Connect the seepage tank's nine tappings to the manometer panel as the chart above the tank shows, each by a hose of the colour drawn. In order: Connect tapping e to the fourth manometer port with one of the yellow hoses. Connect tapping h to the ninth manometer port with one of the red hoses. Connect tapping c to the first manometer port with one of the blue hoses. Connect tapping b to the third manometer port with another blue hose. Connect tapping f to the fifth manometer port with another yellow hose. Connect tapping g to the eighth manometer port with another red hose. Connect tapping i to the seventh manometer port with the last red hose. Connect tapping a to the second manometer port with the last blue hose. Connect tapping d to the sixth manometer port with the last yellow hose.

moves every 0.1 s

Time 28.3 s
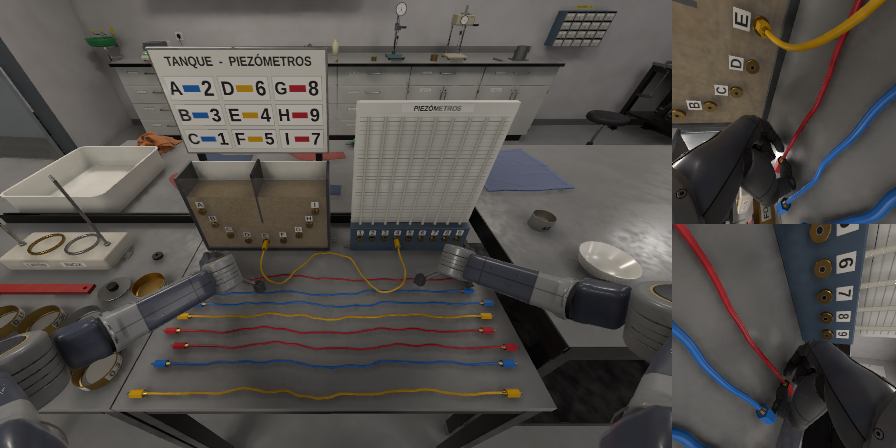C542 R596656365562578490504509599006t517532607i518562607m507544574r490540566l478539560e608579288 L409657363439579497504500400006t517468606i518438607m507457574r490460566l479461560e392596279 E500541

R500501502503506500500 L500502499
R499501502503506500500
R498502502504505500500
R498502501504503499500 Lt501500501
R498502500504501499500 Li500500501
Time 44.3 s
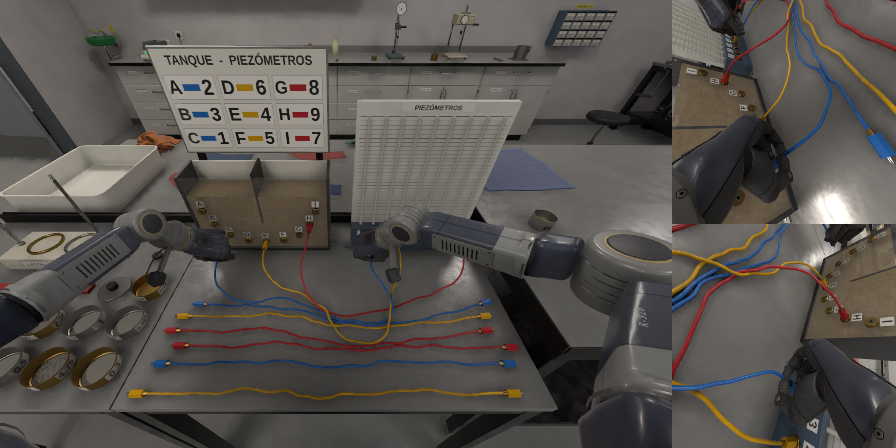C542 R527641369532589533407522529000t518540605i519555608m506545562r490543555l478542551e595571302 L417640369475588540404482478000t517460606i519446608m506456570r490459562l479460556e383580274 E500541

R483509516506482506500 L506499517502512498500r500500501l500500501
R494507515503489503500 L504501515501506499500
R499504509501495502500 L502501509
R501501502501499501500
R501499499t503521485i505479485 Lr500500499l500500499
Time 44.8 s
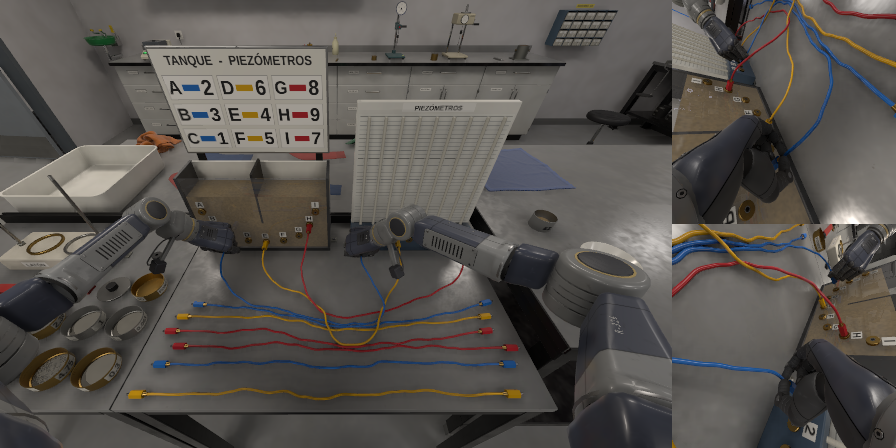C542 R519645377516588545401514507000t518540606i519555608m506545562r489543555l478542551e592579302 L419641377485588545401486493000t517460606i519446608m506456570r490459563l478460557e388583280 E500541

Rt502517489i504483488m500501499l500500499
Rt502513492i503486491r500501499l500501499 Lm500500499
Rt501511494i502489493
R501500500497499500500
R501499502492498500500m500500501r500499500l501499501 L500499501498500500500
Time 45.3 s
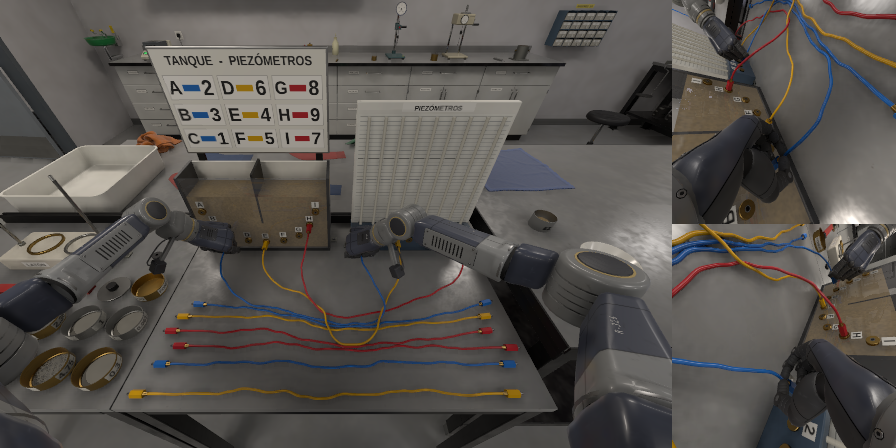C542 R519645378516589543401514506000t519540606i522555608m506546561r490544555l477543550e591580303 L419641377485588545401486493000t517460606i519446608m507456569r490459562l478460556e388583281 E500541

R500498503489497500500r500499501 L500499502497500500500
R501498503488497500500 L500499503497499500500
R501498503488497500500t500514491i499487491 L500499502497499500500
R501498503488497500500t500513492 L500499502497500500500
R500498503491498501500t500511493i500489493 L500499502497500500500
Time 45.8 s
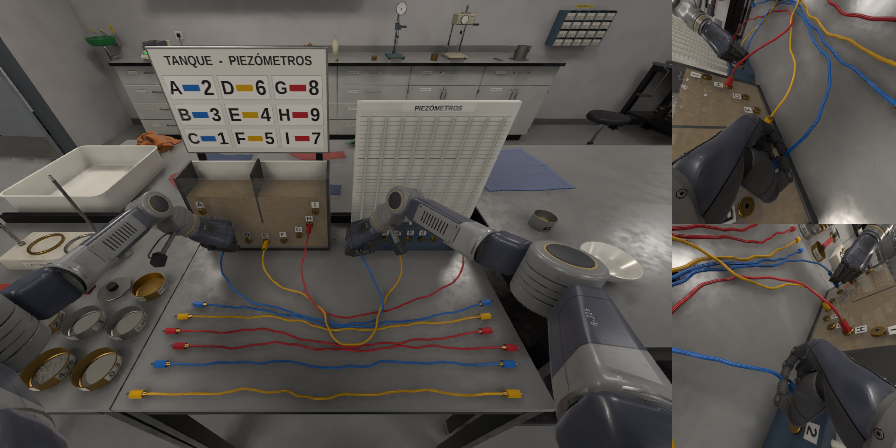C542 R519645379514596525401515498000t519540606i521555608m506546562r490543556l478542551e581580308 L419641379485590540401486493000t517460606i519446608m507456569r490459562l478460556e391582285 E500541

R500499504496499501500 L500499503
R501499504 L501499504
R501499504 L501499505
R502499507 L501499506
R503500511t501514492i503486491 L502499508
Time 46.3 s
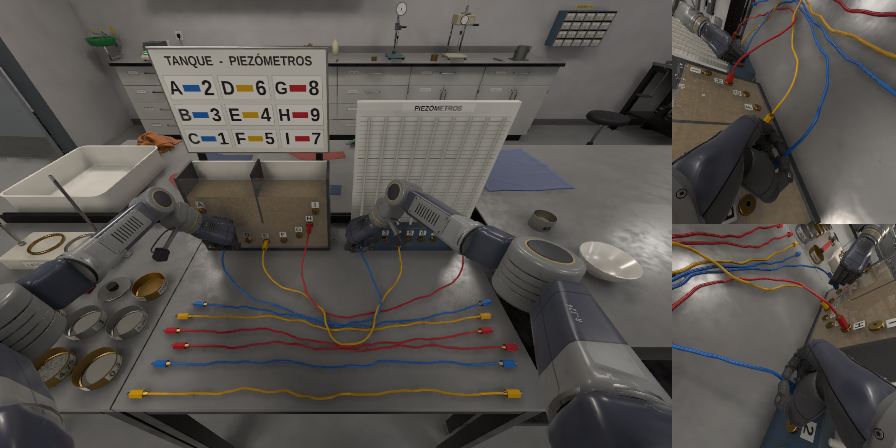C542 R519645382512597519401514495000t518540606i519555608m506546562r490543556l478542551e575580310 L419641382485591538401486493000t517460606i519446608m507456569r490459562l478460556e393581289 E500541

R504501514t502516490i504484490 L501500511501500501500t500495497i500505497r500500499
R505502518t502518488i504482488 L501501514t501494497l501500499
R505502518t503521486i505480486 L501502514i501506497
R505502517t503523484i505479484 Lt501493497
Rt503523483i505478483 Lt501492497
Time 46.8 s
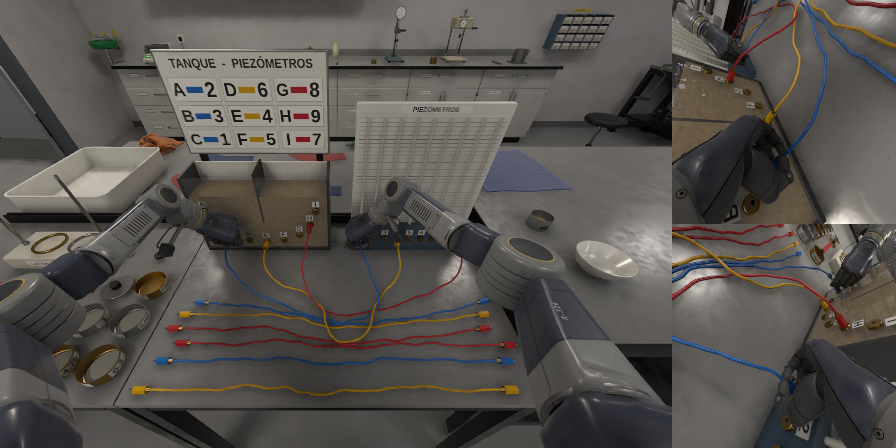C541 R519645387512597521401513493000t518540606i519555608m506546562r490543556l479542550e570581314 L419641387484591538401486494000t518461606i519446607m507456569r490459561l479460555e397582295 E500541

R506502514499503499500 Lt501491496i501507496
Li501508496
R505501511e492493504 L501501506t501490496m500500499e500495501
R504499505 L501500502
R503498500 L500499499t501489495i500509495
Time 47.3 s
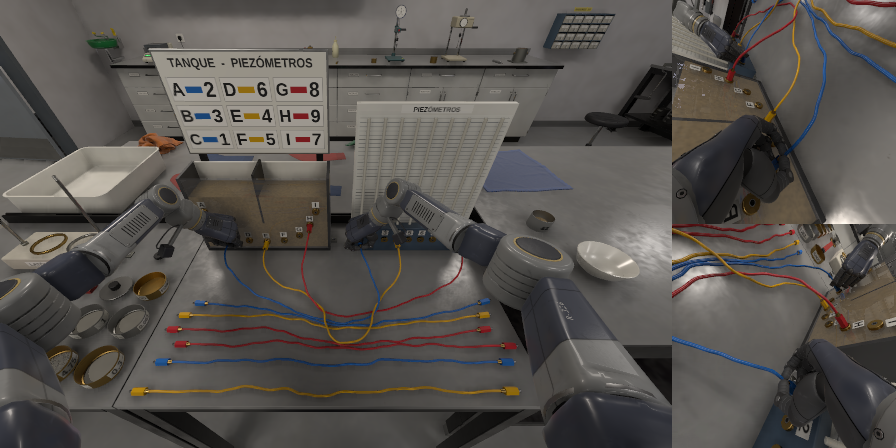C542 R519645385512597522401514494000t518540606i519554608m506546562r490543556l479542550e573580312 L419641385484591538401485494000t518460606i521446608m507456569r490459561l479460555e396581293 E500541

R502497498 L500499498
R502497498t503523483 Lt501489494i501511494r500499499l500500499
Ri505478482 Lm500500499
Lt502488493i502511493
Rt503523482
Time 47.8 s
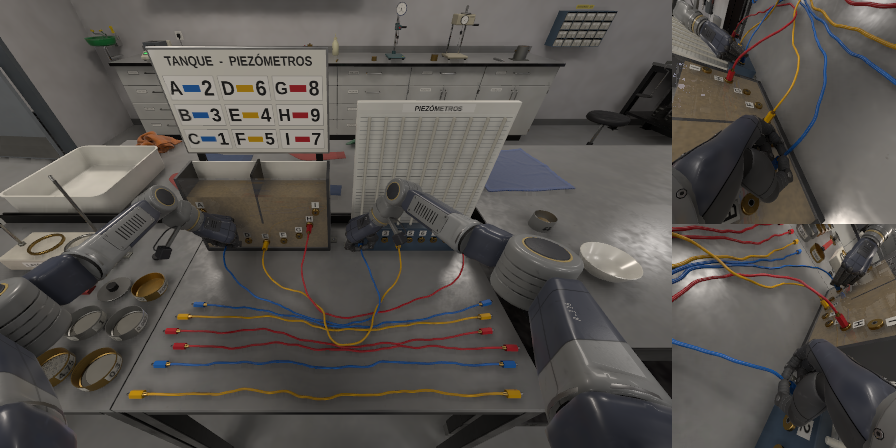C542 R519645383513597521401514495000t518541606i519554608m506546562r490543556l479542550e575579310 L419641383484591538401485494000t518460606i520446608m507456568r490458560l479460555e394580290 E500541

L501498499t501492495i501508495
Lt500495497i499505497m500500501
Lr500501501l500500501
Rt504523482 Lt500496498i500503498m500500502
Lt501496498
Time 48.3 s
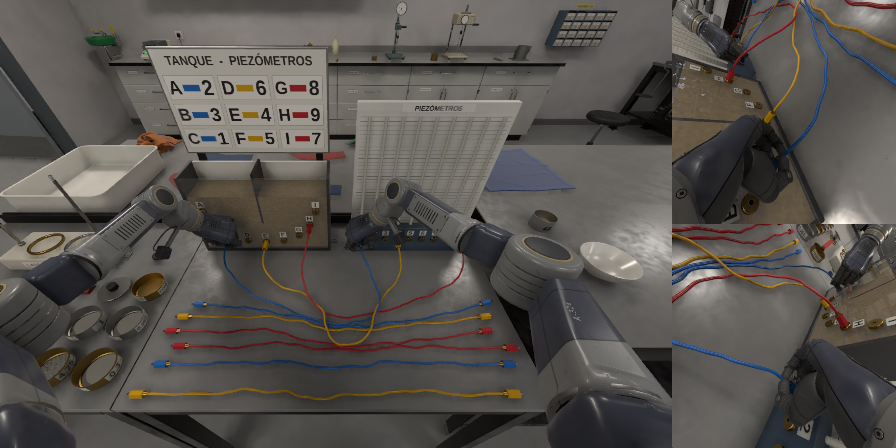C542 R519645383513597520401515495000t518541606i519554608m506546562r490543556l479542550e575579310 L419641383484591538401485493000t517460606i519446608m507456568r490459561l478460555e394580289 E500541

R501499498500500500500 Li501504498r500500501l501500501
Lt501495498i501505498
Lt501494497i501506497
L501499499
R501499498500500500500 Lt501493496i501507496
hold
Lt502492496r500500499l500500499
Lt502491495i502508495m500500499
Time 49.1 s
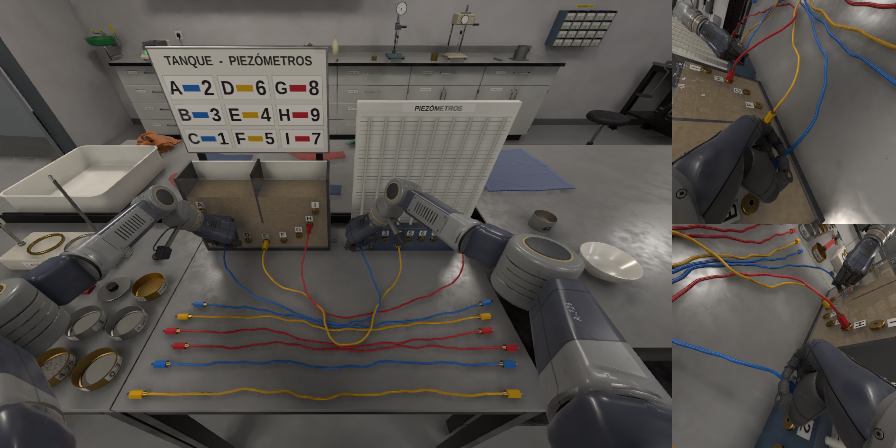C542 R519645383514597521401515494000t518541606i519554608m506546562r490543556l478542550e575579310 L419641383484591538401485493000t517460606i519446608m507456569r490459562l479460556e394580289 E500541

Li502509495
Rt503521484i505479484m500499501l500500501 Lt502492495i502508495
Rt501511492i502489491m500499505r500499502l500499503 Lt501498498i500502498m500500502r500500502l500500502
Rt500498499i500502498m500498508r500498507l500498507 Lt499505500i498495499m500500505r500501503l500501503
Rt499491502i498508500m500500506r500498508l500498506 Lt500509502i498492500m500500505r500502503
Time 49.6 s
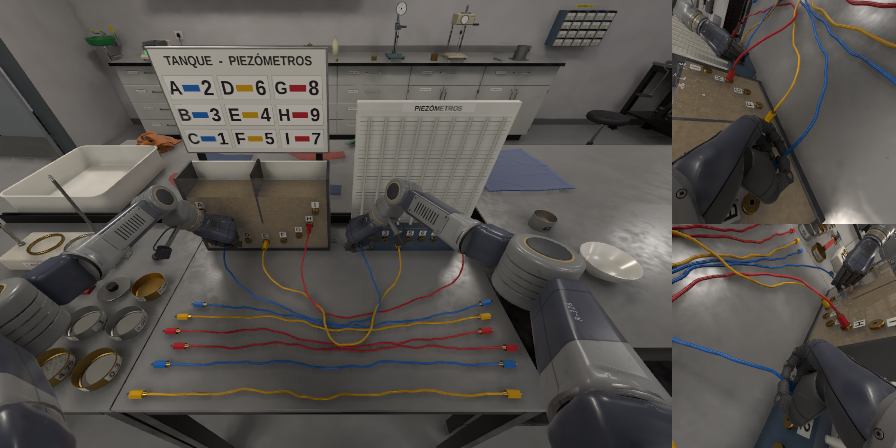C542 R520645383514597522401515495000t518539606i520556608m506544568r490541561l479540554e575579310 L419641383484591538401485493000t517462606i519443607m507456572r490460563l478461557e394580289 E500541

Rt499490502i498508500m500499507l500499505 Lt500509502i498492500r500500502l500500502
Rt499491501i498507501m500500502r500499503l500499503 Lt500506500r500500502l500500502
Rt500497499i500502500m500500502r500500502l500500504 Lt500501499i499499500
Rt500500499m500500502l499500504
R500495498499501500500r500500501l499500504 L501495497
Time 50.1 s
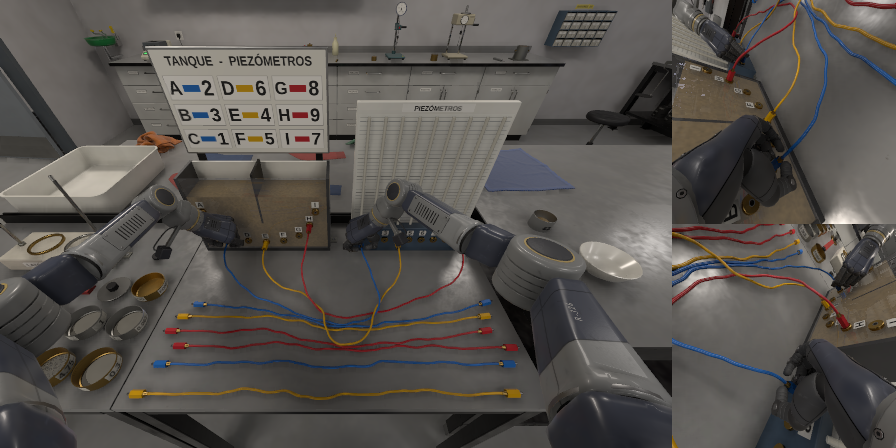C542 R519644382513597521401515495007t517531607i518563608m506544573r490541566l479539560e576579310 L419641383484591538401485493006t518468606i518437608m507456574r490460566l478461560e394580290 E500541

R502485492499502500500t500501500i500499500l499500503 L502487492
R511480485499504498500 L502482486499496502500
R526485478500508494500l500500499 L501483481498488505500
R539493475500513490500e536483485 L501488478496482507500
R547500475498518488500e532479485 L500495477495477507500e490475492
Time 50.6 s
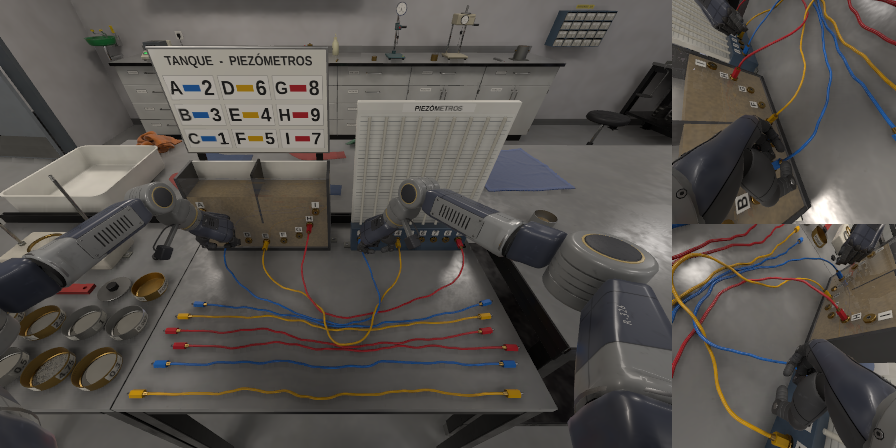C542 R533638373527595517404526511006t517532607i518563608m506543574r490540566l478539561e590573305 L419634374470591529406477474006t518468606i518438608m507456574r490460566l478461560e387574283 E500541

R551504477497522488500l501500499e527481485 L498502476495474506500
R551505478497525490500e526485482 L496505476496472504500
R551506478499527493500e527486479 L496506476498472502500
R551507477503527496500e530488474 L496507476502472501500
R552507476507526497500e532491467 L497509476506472502500
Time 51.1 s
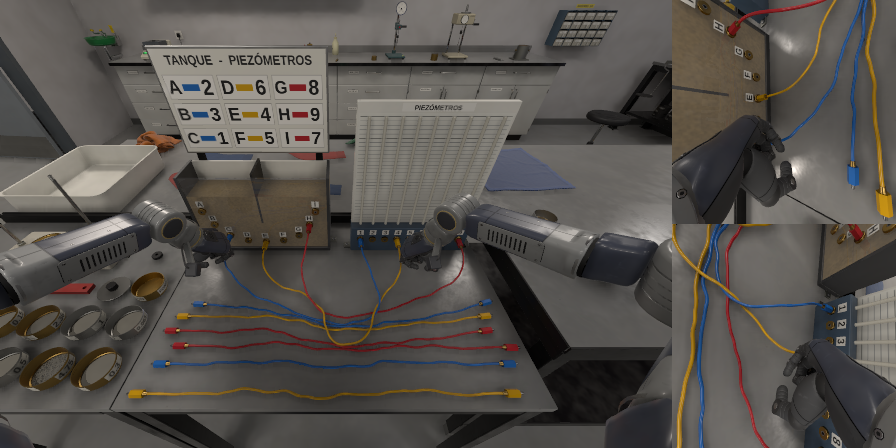C542 R562641360544590499425537554006t517532607i518562608m506543574r490540566l479539560e607564292 L416637360455589507433471431006t518468606i518438608m507456574r490460566l478461560e383562277 E500541

R551507477511525496500e529491465 L497510476509473503500e495496491
R550508477514523494500e525494466 L497512476511474503500e495511490
R549508477515522493500e522499467 L497513478513475504500e495520493
R545509478516521491500 L497513479514476506500
R539509481515519490500 L497513480515477508500
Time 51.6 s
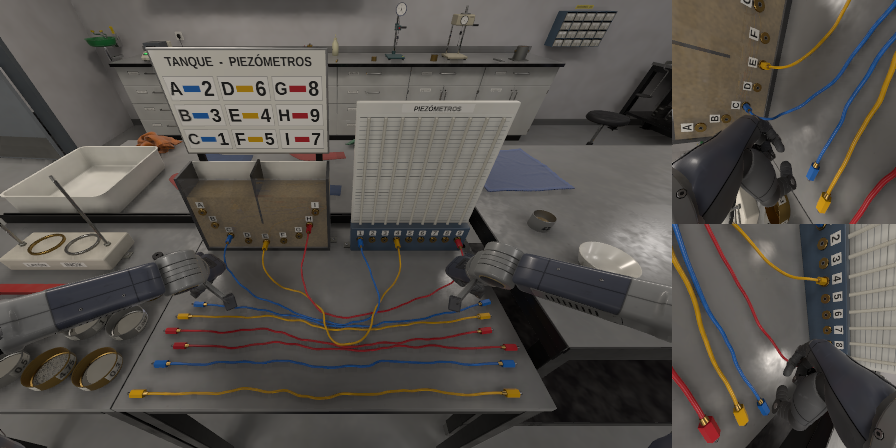C542 R589646348555583502460524588006t517532607i518562608m506543574r490540566l479539560e620563273 L414644348445584503475487404006t518468606i518438608m507456574r490460566l478461560e380568272 E500541

R530509486513515491500 L497514483514480508500
R520510491509511493500 L498516488510485507500
R511508495505507495500 L499513492506491505500
R504504498 L499506496
R501501499501500499500
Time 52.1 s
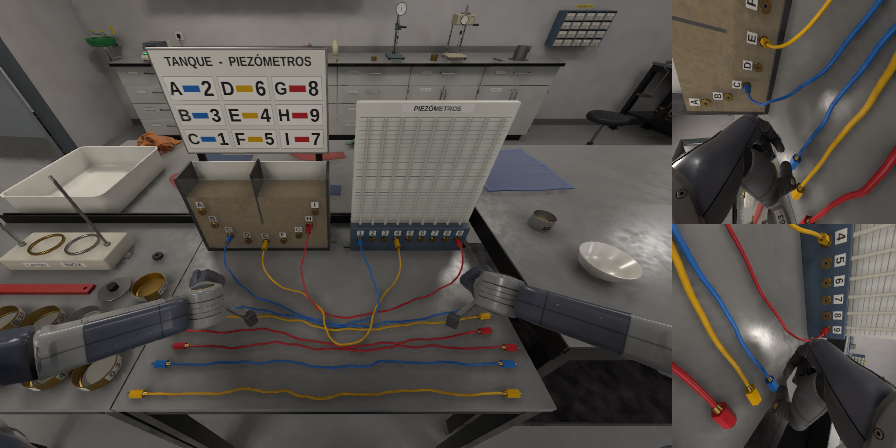C542 R597650345563578503475516596006t517532607i518562608m506543574r490540566l479539560e622571267 L413650343438578503495500400006t518468606i518438608m507456574r490460566l478461560e382581273 E500541

L500500499
hold
R500502499498500500500 L500503499
R499508499496500500500 L500509499500500499500
R498512499495499499500 L500513500e502506501
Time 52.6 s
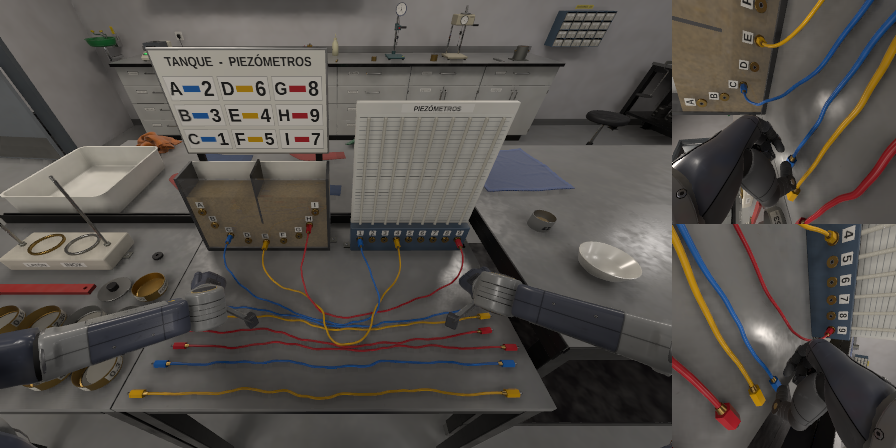C542 R597652344563577501475519595006t517532607i518562608m506543574r490540566l479539560e622572268 L413653343438579503495499400006t518468606i518438608m507456574r490460566l478461560e383582273 E500541

R498513498 L499514499501500499500e503506502
R500511499500500500500 L500511499
R499506502502502501500e498505503 L500506499
R498501504504503501500
R498501505506503501500 L500502499
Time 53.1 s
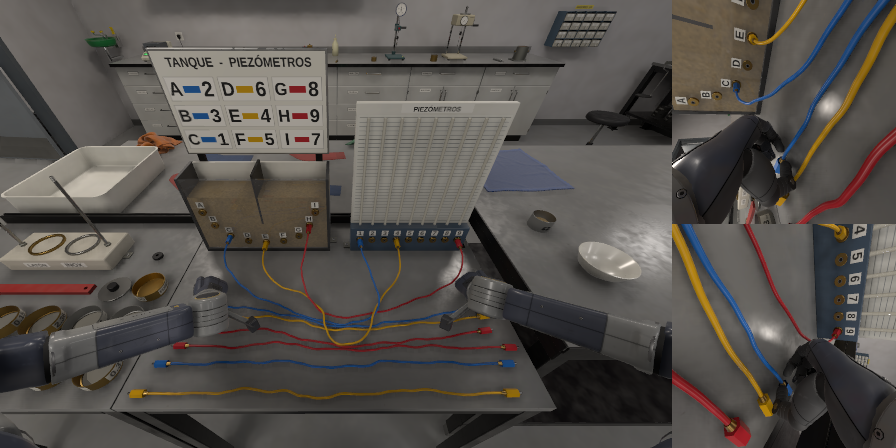C542 R597656346563578501477517596006t517532607i518561607m506543574r490540566l479539560e621575271 L413657344439579504495501400006t517468606i518438607m507456574r490460566l478461560e383584273 E500541

R498502505507503502500
R498502505507503502500 Lt500501501
R498502503508502501500i499502501 Li500500501
R498502501508501501500
R498502499507501501500
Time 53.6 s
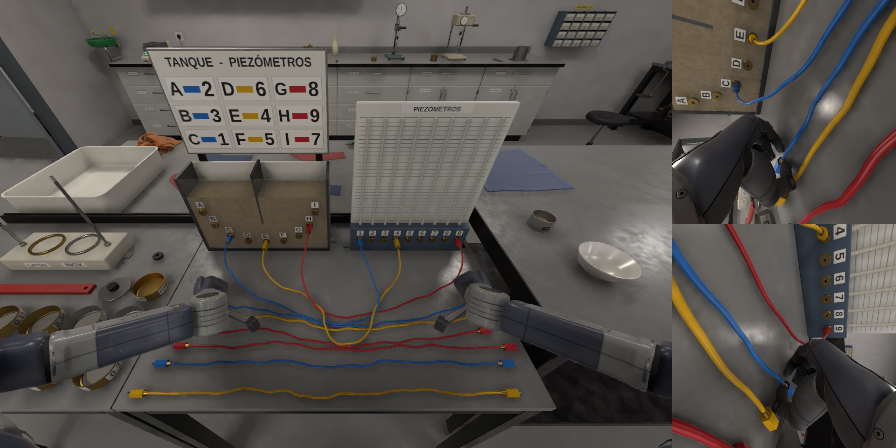C542 R596657348561579510481502598006t517532606i518561607m506543574r490540566l479539560e621582267 L413657344439579504495501400006t517468606i518438608m507456574r490460566l478461560e383584274 E500541

R498502499i499503501
hold
Lt501501501
Rt502500500i500502502
Rt501505500i500496501 Lt501495500i501505500
Lt500495500
Ri501495500
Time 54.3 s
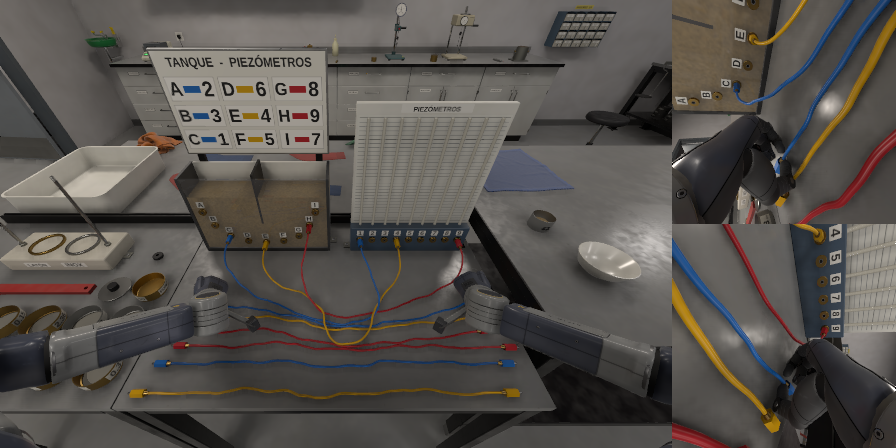C542 R595657349561579512481500598003t517534606i518561608m506543574r490540566l479539560e621584266 L413657344439579504495501400004t517467606i518440608m507456574r490460566l478461560e383584274 E500541

Ri501495500 Li500505500
Ri501495500
Rt500499500i500496500 Li500504501
Rt500500499i500498499 Lt501500499i501502499
Rt502510494i502489494m500500498r500500498l500500498 Lt502489494i502511494m500500498r500499498l501499498
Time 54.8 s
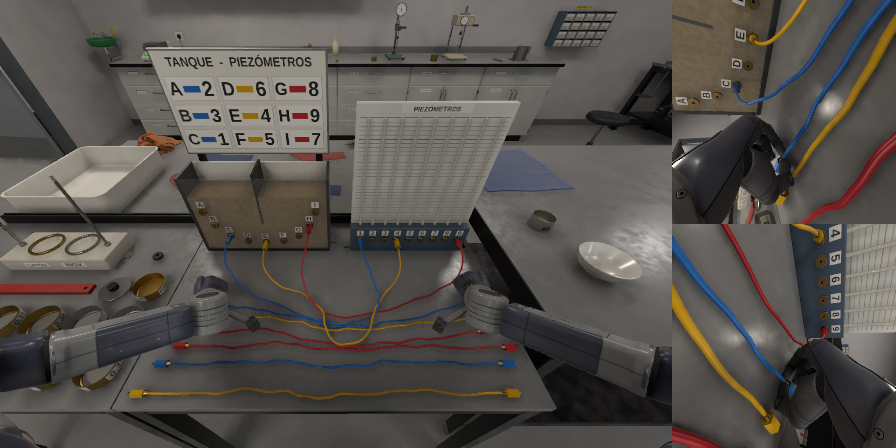C542 R595657349561579512481500598000t517536606i519556607m506543574r490540566l479539560e621584266 L413657344439579504495501400000t517464606i519444608m507456574r490460566l478461560e383584274 E500541

Rt503519488i504482488m500500497r500500497l501500497 Lt503480487i504519487m500500497r500500497
Rt504522485i505479485m500500497 Lt503477484i504521484m500500497l501499497
R499497498499499500500t504523484m500500497r500500497l501500497 L501499498t504477484m500500497r500500497
R497488497499499501500i505479485m500500497r500500497e503489501 L502489499498501500500t503481488i503518488m500500497r500500497l500500498
R492478500498496502500t503518488i504483489m500500497l500500497e503480505 L502480502496506498500t503482489i503517489m500500497l500500498
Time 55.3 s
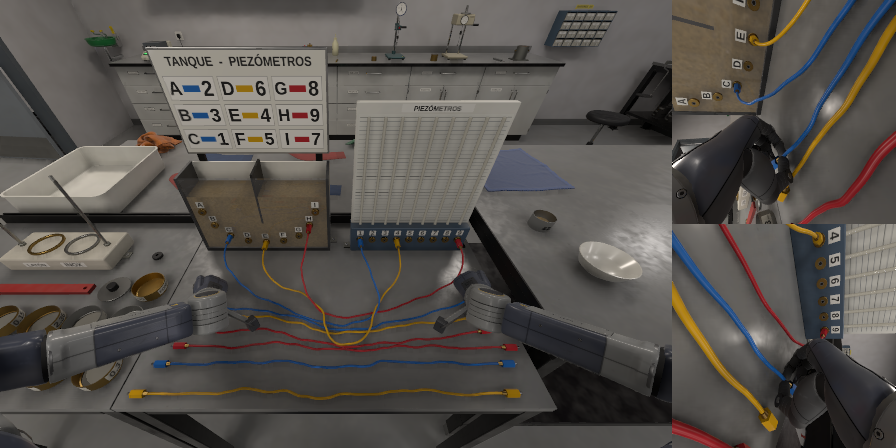C542 R595655348560579512480501598000t517539605i519553606m507544570r490540562l479539556e621581265 L413655343439579503494499400000t517461605i520447606m507456569r491460562l479460556e383583273 E500541

R483474504494491503500t502514492i502487493m500500497r500500497e502472510 L501476507492513495500t503485491i503515491m500500497r500500497l500500498
R474475510491485504500t502510494i502490495m500500497l500500498e498465518 L500476511488519493500t502488494i502512494m500500497l500499498
R467481515488480505500t501508496i501492497m500500497r500501497l500501498 L499478514486523493500t502491496i502509496m500500497r500500497l500499498
R464487517486478506500t501505498i501495498 L498480517487524494500t501494497i501506497m500499498r499499498l500499498
R463490518487477505500t501503499i501497499m500501500r499502500l500501500 L497480519488524495500t501496498i501504498m500500501r499498500l500500499
